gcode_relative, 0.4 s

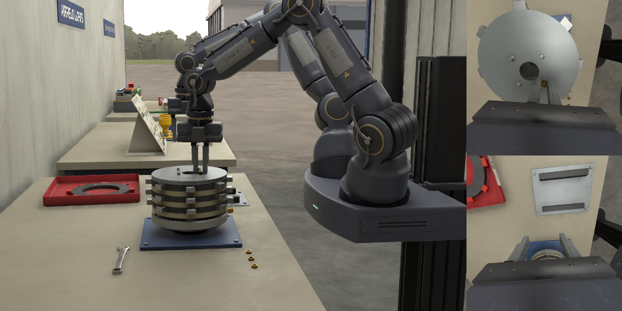R 490 -298 1041, 0 0 -100, -100 0 0, 62. L 461 -21 1000, 0 0 -100, -99 16 0, 12. Base. Camera 516 1374 1289, -10 -98 -18, -100 10 0

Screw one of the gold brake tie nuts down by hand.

T2 G91 G1 X0.0 Y0.0 Z0.0 A0.1 B-0.1 C-50.0 S7.7
